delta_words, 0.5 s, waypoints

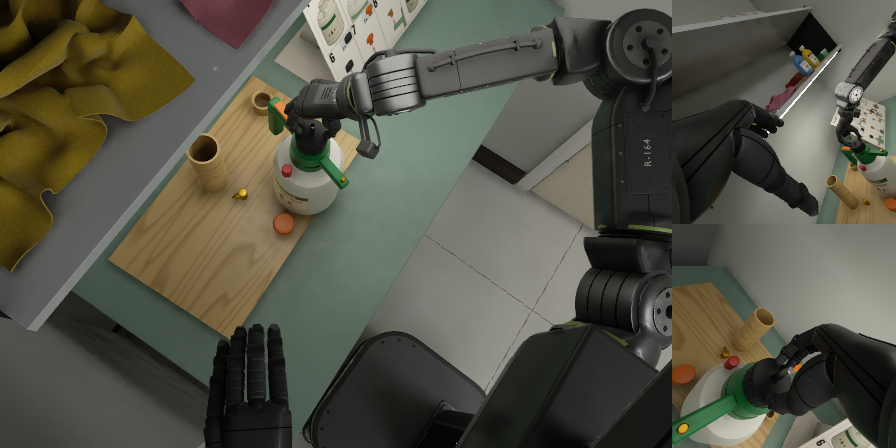R 35 780 382, -1 100 0, -95 -1 31, 32, tips 10 17 105, 20 61 104, 5 62 104, -8 34 55, -18 32 50. L -13 502 -2, -3 82 57, 5 57 -82, 81, tips 13 10 103, 18 -89 104, 3 -90 105, -11 -90 102, -24 -88 86. Base. Camera 1039, 9 96 28, 100 -9 0

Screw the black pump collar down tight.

R left 3 up 4 away 2 ccw 6 tipright 1 open 6t506499500i499504502m500505502r500500500l500500500 L left 4 down 1 away 4 ccw 1 B500500500
